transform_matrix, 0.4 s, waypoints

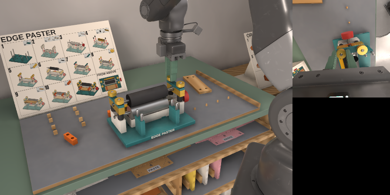R 454 -256 961, 0 0 -100, -76 65 0, 24. Base. Camera 122 483 1319, 44 -76 -48, -87 -49 -4
matrix: -0.650 -0.760 -0.001 0.454 -0.760 0.650 -0.005 -0.256 0.004 -0.002 -1.000 0.961; gripper: 0.024
base: 0.000 0.000 0.000

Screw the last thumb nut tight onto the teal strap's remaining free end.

matrix: -0.987 -0.161 0.001 0.454 -0.161 0.987 -0.001 -0.256 -0.001 -0.001 -1.000 0.961; gripper: 0.018
